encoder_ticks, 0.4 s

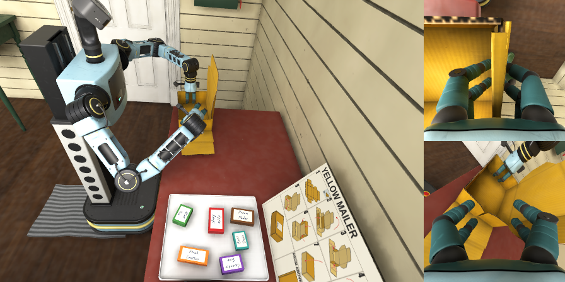R joints 30 31 -20 111 93 -84 -3, 439 -46 920, -2 87 -49, 65 39 65, 63, tips 18 -40 131, 19 39 131, -19 39 131, -19 -40 131. L joints 60 61 -66 117 76 -95 -32, 418 244 798, 0 2 -100, -9 100 2, 3, tips 19 10 129, 19 -9 129, -19 -9 129, -19 10 129. Torso joints 582. Base. Camera 438 -902 1594, 8 71 -69, 100 -4 8
2387,2397,1820,3315,3105,1096,2011,63,18,-40,131,19,39,131,-19,39,131,-19,-40,131,2736,2746,1296,3384,2912,970,1680,3,19,10,129,19,-9,129,-19,-9,129,-19,10,129,582,0,0,2048

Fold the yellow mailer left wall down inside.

2526,2409,1748,3208,3061,976,1606,70,18,-44,131,19,43,131,-19,42,131,-19,-43,131,2735,2745,1295,3383,2911,971,1680,0,19,-7,120,19,17,114,-19,17,114,-19,-17,113,582,0,0,2048
